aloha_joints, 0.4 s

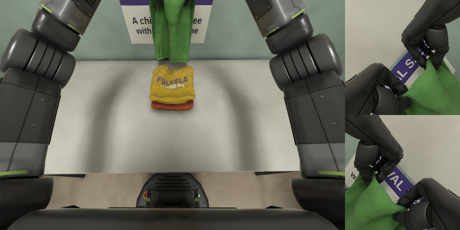R joints 102 15 -55 63 -126 65 -164, 731 -51 319, 40 13 -91, 82 39 41, 2, tips 18 36 125, 23 54 127, 7 53 127, -13 47 122, -28 49 109. L joints 104 15 -58 61 56 -63 17, 732 42 319, 39 -13 -91, -82 40 -41, 3, tips 17 -33 125, 22 -52 126, 5 -51 125, -12 -46 120, -27 -49 109. Torso joints 192. Base. Head 0 50. Camera 145 0 459, 52 0 -86, 0 -100 0
[1.807, 0.257, -1.007, 1.070, 0.980, -1.107, 0.296, 0.03, 0.017, -0.033, 0.125, 0.022, -0.052, 0.126, 0.005, -0.051, 0.125, -0.012, -0.046, 0.120, -0.027, -0.049, 0.109, 1.780, 0.264, -0.952, 1.094, -2.204, 1.135, -2.854, 0.02, 0.018, 0.036, 0.125, 0.023, 0.054, 0.127, 0.007, 0.053, 0.127, -0.013, 0.047, 0.122, -0.028, 0.049, 0.109, 0.192, 0.000, 0.000, 0.000, 0.002, 0.872]

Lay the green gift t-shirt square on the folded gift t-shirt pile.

[1.766, 0.304, -1.015, 1.190, 0.945, -1.127, 0.370, 0.00, 0.020, -0.070, 0.108, 0.018, -0.028, 0.115, 0.005, -0.042, 0.120, -0.012, -0.044, 0.120, -0.027, -0.049, 0.109, 1.727, 0.297, -0.935, 1.201, -2.244, 1.162, -2.806, 0.00, 0.020, 0.073, 0.107, 0.019, 0.032, 0.116, 0.005, 0.039, 0.120, -0.013, 0.047, 0.121, -0.028, 0.050, 0.109, 0.193, 0.000, 0.000, 0.000, 0.005, 0.872]
